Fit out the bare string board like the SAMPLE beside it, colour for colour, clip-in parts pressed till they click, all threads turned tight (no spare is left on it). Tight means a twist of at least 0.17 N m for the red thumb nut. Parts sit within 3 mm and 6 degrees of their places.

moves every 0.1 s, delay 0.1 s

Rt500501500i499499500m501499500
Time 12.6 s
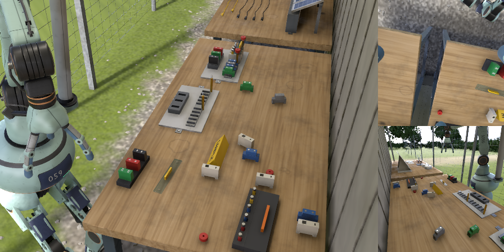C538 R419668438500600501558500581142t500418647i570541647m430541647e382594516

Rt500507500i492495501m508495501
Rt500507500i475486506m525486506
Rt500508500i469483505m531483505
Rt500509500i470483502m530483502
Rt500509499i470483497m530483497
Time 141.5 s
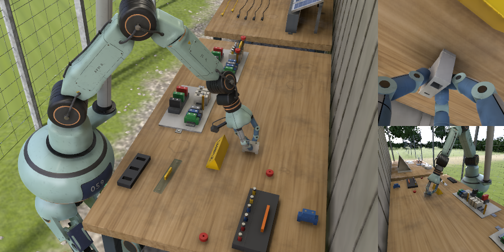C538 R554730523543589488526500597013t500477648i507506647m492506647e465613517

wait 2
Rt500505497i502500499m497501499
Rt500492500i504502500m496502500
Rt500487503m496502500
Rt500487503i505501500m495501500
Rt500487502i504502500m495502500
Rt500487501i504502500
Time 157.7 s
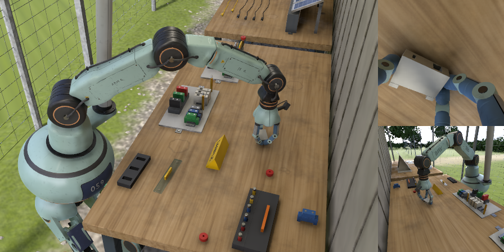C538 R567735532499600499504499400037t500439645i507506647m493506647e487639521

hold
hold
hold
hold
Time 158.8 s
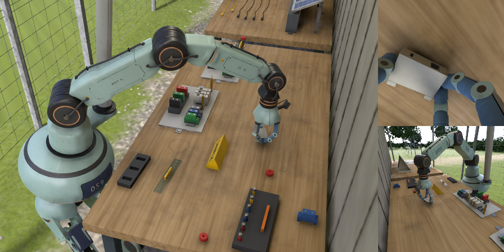C538 R567732532499600499504499400036t500437646i507504646m493504646e486638521

R500486500
R497491498500505500500
R495498496500513500500
R492501493500524501500
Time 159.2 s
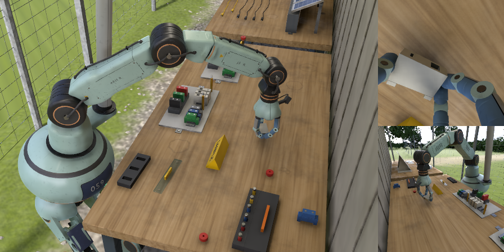C538 R566728531499600499495499400036t500437646i507504646m493504646e485635521

R490501492499534502500
R490501491499541502500
R490501490499543501500
R490501490499539501500
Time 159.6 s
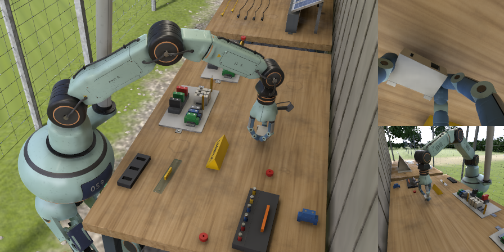C538 R562728528497600499448498415036t500437646i507504646m493504646e483633519

R490501492498533501500
R492501494499523501500
R494501495499513500500
R497500497500506500500
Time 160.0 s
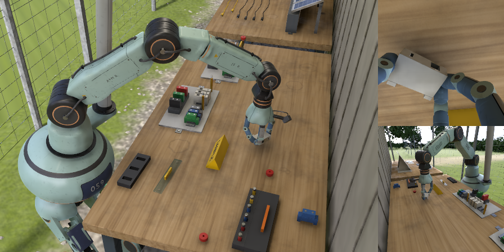C538 R558729524495600499417495444036t500437646i507504646m493504646e481630517

hold
R500500500
hold
R500501500
R500505500
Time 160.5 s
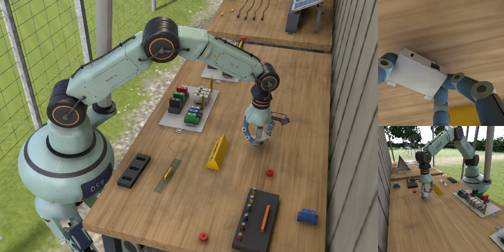C538 R557729524495600499415495447036t500437646i507504646m493504646e481630517

R500508500
R500510500
R500509500
R500507500
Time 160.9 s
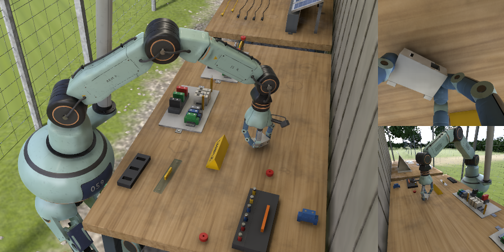C538 R557732524495600499415495447036t500437646i507504646m493504646e482632517

R500505500
R500504500
R500503500
R500502500
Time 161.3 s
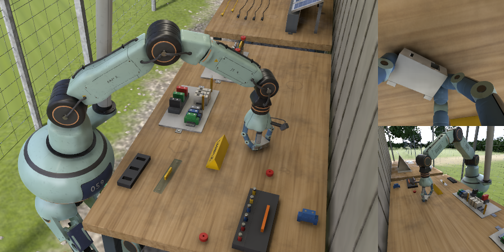C538 R557735524495600499415495447036t500437646i507504646m493504646e483633517

R500502500
hold
hold
Rt500495500i504502500m496502500
Rt500504502
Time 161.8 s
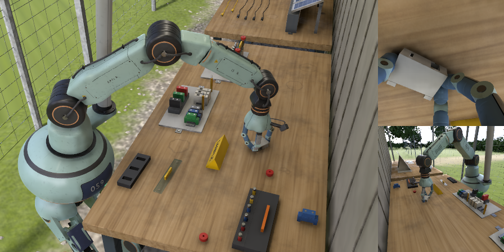C538 R557735524495600499415496447038t500436646i507504646m493504646e483633517

Rt500506503i504502500m496502500
Rt500507503i504502500m496502500
Rt500507503i505502500m496502500
Rt500505503i505501500m495501500
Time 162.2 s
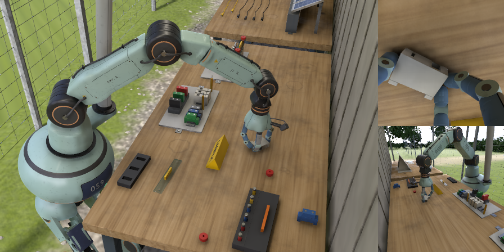C538 R557735524496600499415496447044t500436649i511507646m489507646e483632517

Rt500502502
Rt500496500i501499500m498499500
Rt500489497i498498500m501498500
Rt500486496i497499500m503499500
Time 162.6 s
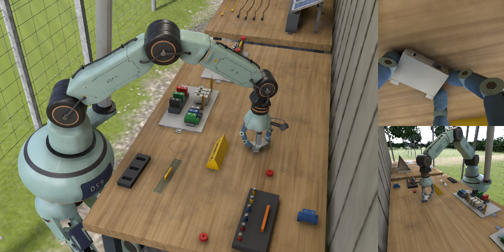C538 R557735524496600500415497447050t500433650i514507646m485507646e482632517

Rt500486496
R500501500t500487495
R500500500500500501500t500491497
R500499499503500502500t500497500
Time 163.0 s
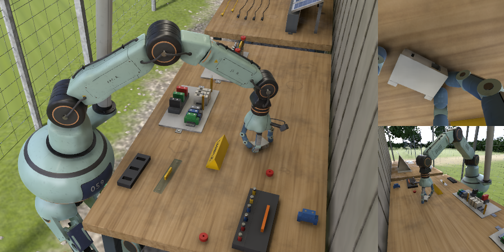C538 R557735524495600499415496447058t500416644i512507646m488507646e483633517

R500499498507500504500t500503502
R501499497511500507500t500503502
R501500497513500508500t500501501
R501500497515500508500t500500501i500500501m500500501
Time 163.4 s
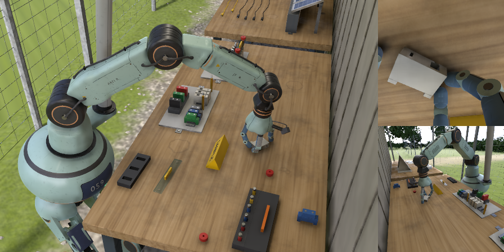C538 R557735524488599512416496447057t500418646i512507646m488507646e486638513

R500500497515500509500t500499501
R500500497515500508500t500498499
R501501498513500507500t500495498
R500501498511500506500t500495498i501501501
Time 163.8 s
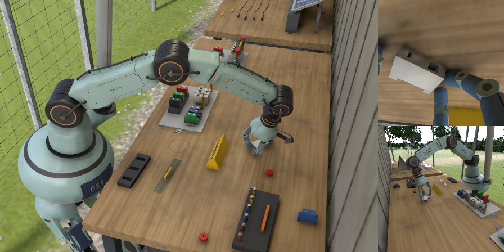C538 R557734523477592533416498446058t500416646i511506647m488507647e490648507

R500502499508500505500t500497499
Rt500498500i502502501
R500501500501500501500t500499500i504502501
Rt500501500i505503501
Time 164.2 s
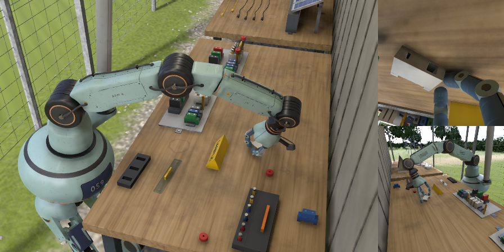C538 R557734523472587541416499446061t500411645i511507646m488507647e492653505

Ri506503501
Rt500498498i504502501m506497499
Rt500502500i496497500
Rt500504501i496497500m506497498
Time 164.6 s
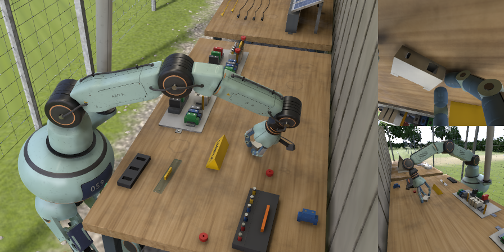C538 R557734523472587541416499446058t500411644i511507646m492505647e492653505

Rt500506502i496497500m503498499
Rt500506502i496497500
Rt500507502
Rt500506501i497499499
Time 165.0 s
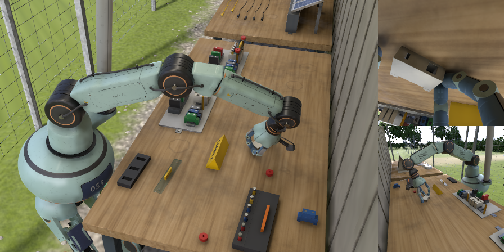C538 R557735523472587541416499446049t500418646i508504646m494503646e492653505

Rt500506501
Rt500506501
Rt500506500
Rt500506500
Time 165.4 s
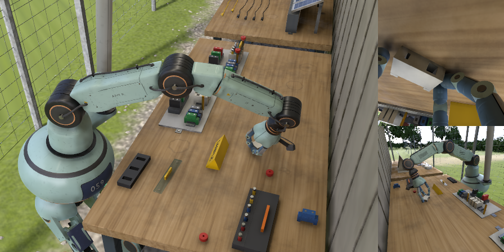C538 R557734523472587541416499446043t500426648i507504646m493503646e492653505

Rt500506500
Rt500507500
Rt500508499
Rt500508499
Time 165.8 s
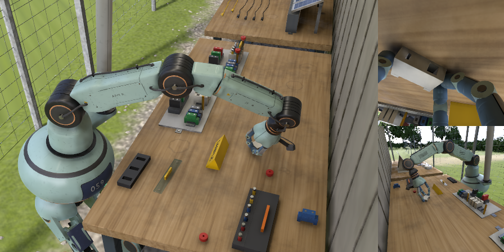C538 R557734523472587541416499446039t500434647i507504646m493503646e492653505

Rt500509499m502499498
Rt500513500i498498499m504498498
Rt500515500i497495498m505496497
Rt500518500i495492497m506493496
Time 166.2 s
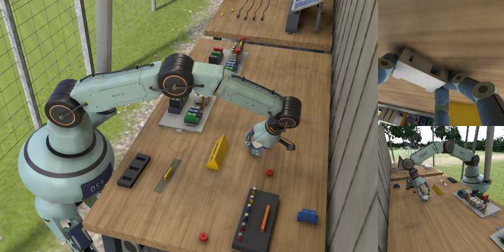C538 R557734523472587541416499446037t500438646i507506647m493506646e492653505

Ri495489495m506490495
Rm505489495
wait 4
R500498500
R500496500
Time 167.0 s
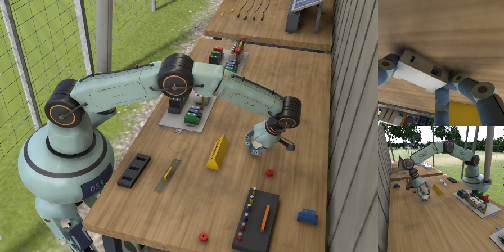C538 R557734523472587541416499446036t500439646i507506647m493506646e492653505

R500493500
R500489500
R500486500
R500486500
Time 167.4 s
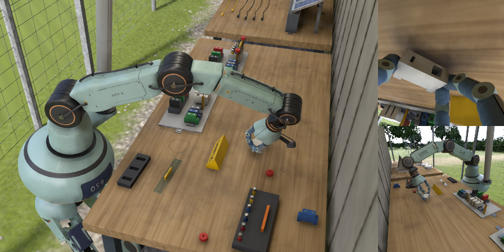C538 R557730523472587541416499446036t500439646i507506647m493506646e491651506

R500490501501495497500
R500496501501488493500
R499499501502478488500
R499499501502469483500
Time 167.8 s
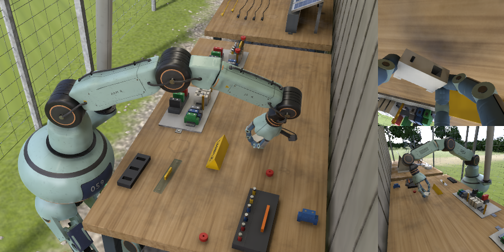C538 R557727523474589538428508432036t500439646i507506647m493506646e490647507

R499499502501462481500
R500498502501459481500
R500498502501457482500
R499499501499456483500
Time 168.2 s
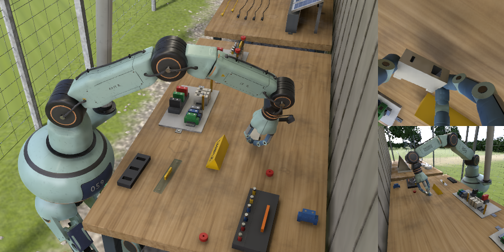C538 R557727523481595526484523404036t500439646i507506647m493506646e486639510

R499499502498456485500
R500499502498456487500
R500499502497456488500
R500499502496455489500
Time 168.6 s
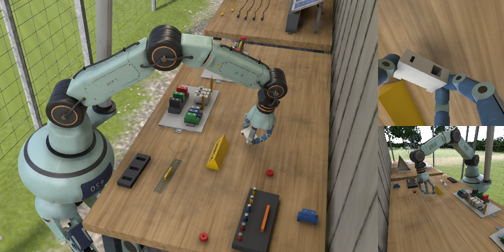C538 R557727524489599512551516416036t500439646i507506647m493506646e483633514

R499499502495454491500
R499499502493454493500
R499499501492455494500
R499499502492455496500
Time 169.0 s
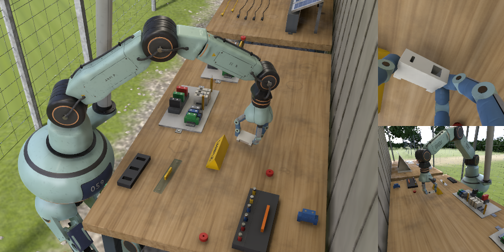C538 R557727524498600496597500476036t500439646i507506647m493506646e479628517

R499500502491455498500
R500499502490454499500
R500499502489455500500
R499500502488456502500
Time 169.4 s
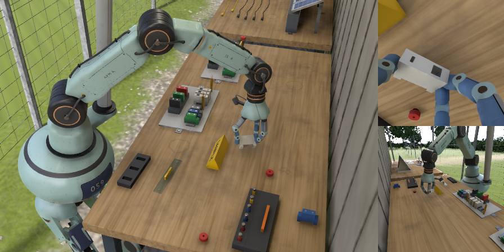C538 R557727524506599484594500535036t500439646i507506647m493506646e477625521

R499500501487456504500
R499499502486456505500
R499499502485456507500
R499500502485458508500
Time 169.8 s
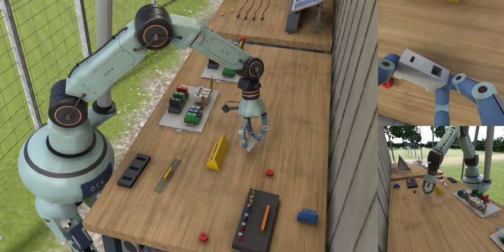C538 R557726525513595471550519584036t500439646i507506647m493506646e475623524

R499500502484458509500
R499500502482458511500
R499500501481460512500
R499501502481460513500
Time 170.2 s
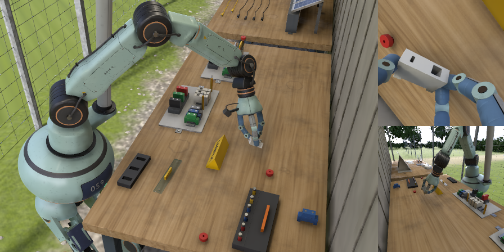C538 R557726525522587456480548586036t500439646i507506647m493506646e475623528

R499500502480461515500
R499500502479462516500
R500500501478463517500
R499500501478464518500
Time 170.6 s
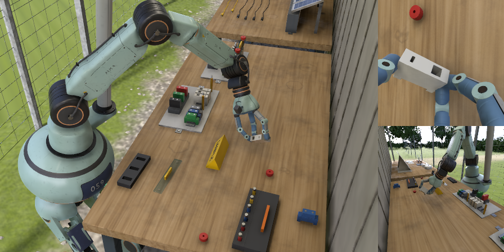C538 R557726525528580446433556548036t500439646i507506647m493506646e475623532

R499501501477465520500
R499501502476466521500
R499501502475468522500
R500500501475470522500
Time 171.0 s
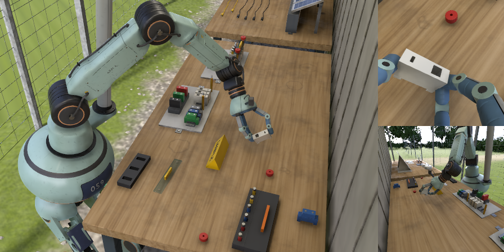C538 R556726525534569436407535489036t500439646i507506647m493506646e476626536

R500500502477473520500
R499500501481478518500
R499499501486486513500
R500499501491492508500
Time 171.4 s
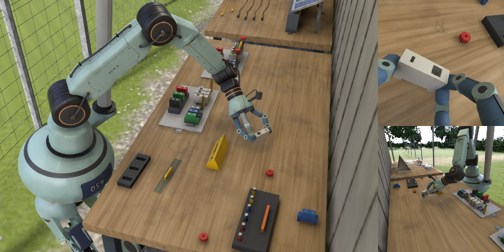C538 R556725526539560430412500452036t500439646i507506647m493506646e477628539

R500500501496496503500
hold
R500500500500500500500
hold
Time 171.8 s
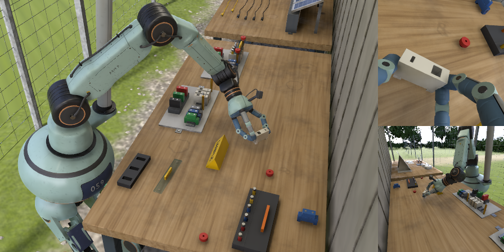C538 R556725526539559429414497450036t500439646i507506647m493506646e477628539

hold
R500504500
R500508499
R500510499
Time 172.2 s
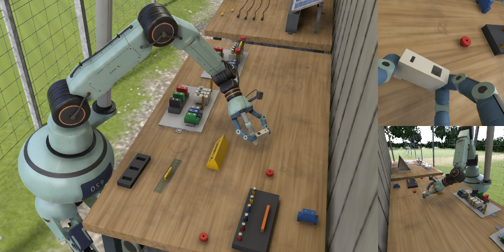C538 R556727526539559429414497450036t500439646i507506647m493506646e478629539

R500509500
R500508501
R500506500
R500504500
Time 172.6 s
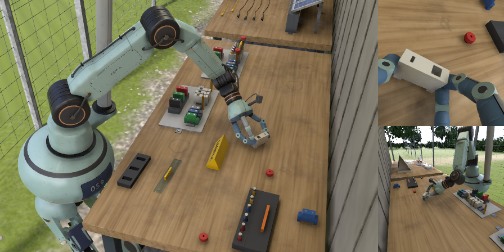C538 R557731526539559429414497450036t500439646i507506647m493506646e479631540

R500503500
R500502500
R500502500
hold
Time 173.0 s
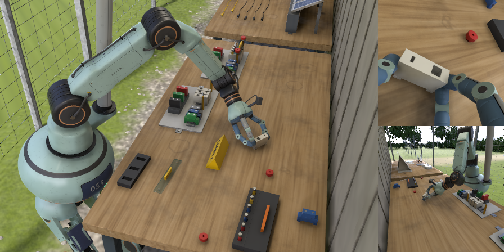C538 R557732526539559429414497450036t500439646i507506647m493506646e480632540

hold
Rt500492499i504502500m496502500
Rt500500502
Rt500504503
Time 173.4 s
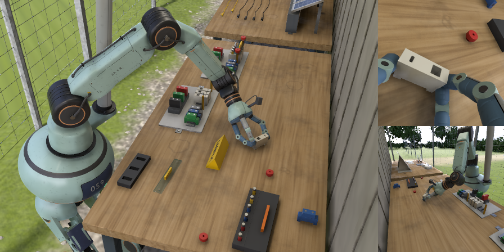C538 R557732526539559429414497450042t500435646i509507646m492507646e480632540

Rt500506503i504502500m496502500
Rt500503502i502501500m498501500
Rt500498501
Rt500493500i500498501m501498501
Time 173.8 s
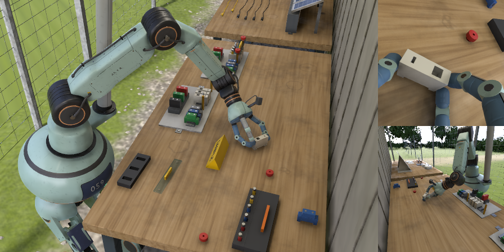C538 R557732526539559429414497450044t500438649i511509646m489509646e480632540

Rt500488498i498496501m502497501
Rt500489498i498498500m502499500
Rt500492498i498500499
Rt500495499
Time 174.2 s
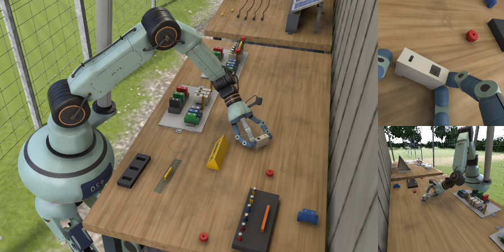C538 R557732526539559429414497450050t500425647i509507647m491507646e480632540

Ri500501500m499500500
Rt500499501i502500500
R498499499m498500500
R497497500t500499501
R495491504t500497500
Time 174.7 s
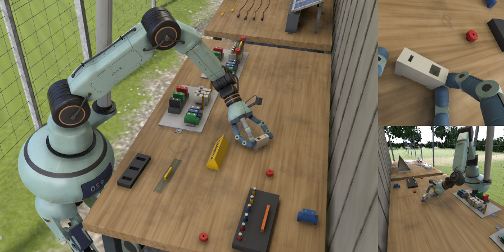C538 R556731526539559429414497450052t500423648i511507646m490507646e479631540

R494486507t500496499
R496482506t500495498
R499480502501502499500t500495498
R502480500510510492500t500496499
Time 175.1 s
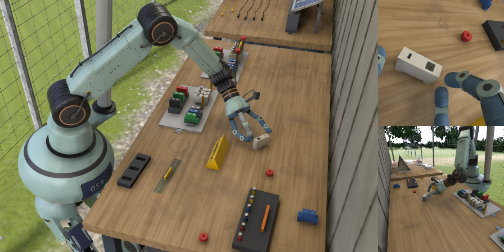C538 R554725528539559429413497450056t500418647i511507646m489507646e476627540

R505483501520519485500
R507488501526526480500t500497499
R508494501528531478500t500496498
R509497501528534479500t500497499
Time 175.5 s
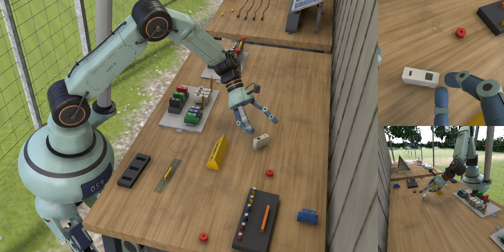C538 R556719528534570437406531483059t500414645i511507646m489507646e473622535

R508499501527535481500
R508499502527537482500
R508499502526539484500
R507500501524540486500
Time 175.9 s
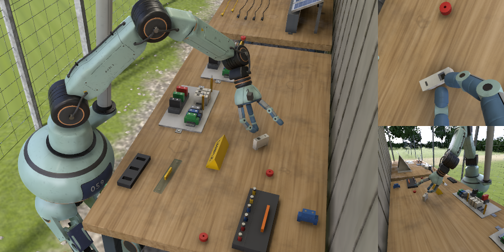C538 R560719530526584452429550549061t500411645i511507646m489507646e474622531

R507501500523540488500
R507500501522541490500
R507499501521543492500
R508500501520545494500
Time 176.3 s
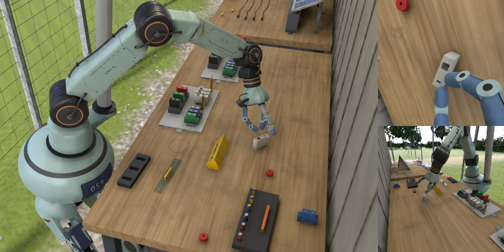C538 R563719531516594471491531595061t500411645i511507646m489507646e476625527

R508501500519545496500
R508501501518545498500
R508500501516545500500
R509500501514542502500
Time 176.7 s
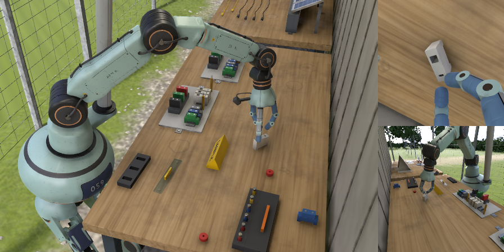C538 R566719532507599487550508586061t500411645i511507646m489507646e481630524

R509501502511535503500
R508501502507524502500
R507501502504513501500
R504501501502506501500
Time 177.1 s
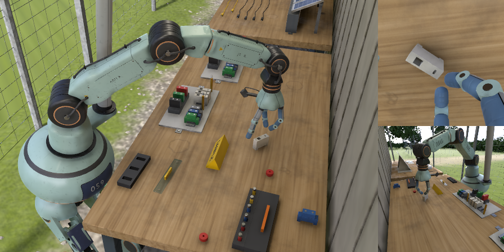C538 R569720533500600499583500556061t500411645i511507646m489507646e485636522

hold
hold
hold
R501505499
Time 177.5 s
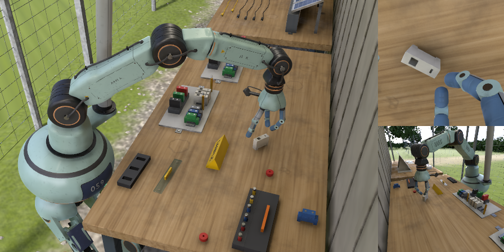C538 R570720533500600500585500553061t500411645i511507646m489507646e486637522

R502511499
R502517498
R502520498
R502518499500501499500
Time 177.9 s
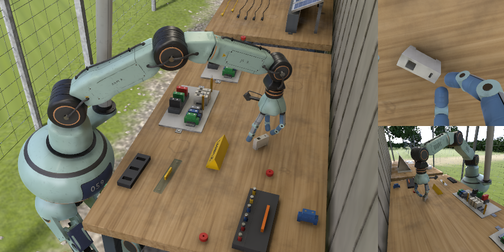C538 R571727532500600500585500553061t500411645i511507646m489507646e488640522

R501512500
R500505500
hold
hold
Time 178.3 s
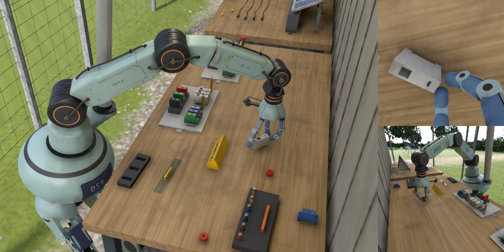C538 R571730532500600500585500552061t500411645i511507646m489507646e488641522

R500500500t500510502i496497500m504497500
Rt500512502
Rt500509501i496497500m504497500
Rt500513500i496497500m504497500
Rt500515500i496497500m504497500
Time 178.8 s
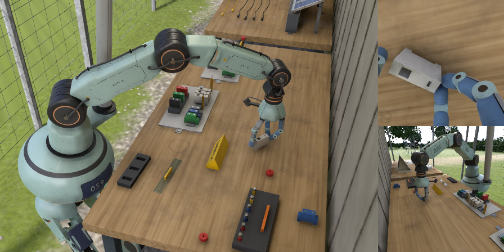C538 R571730532500600500585500552045t500425647i507504647m493504647e488641522

Rt500515500m504498500
Rt500510499
Rt500514500i488493492m511494492
Rt500522499i478487483m521487483
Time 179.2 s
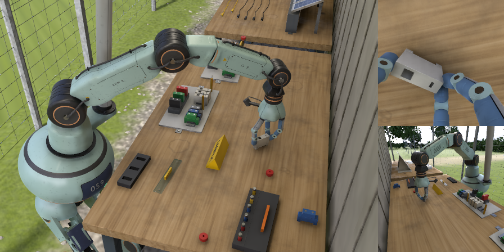C538 R571730532500600500585500552037t500437646i506505648m494505648e488641522

Rt500528499i472482475m527483476
Rt500529499i473484478m526484478
R500498500t500528498i474484478
R500495501
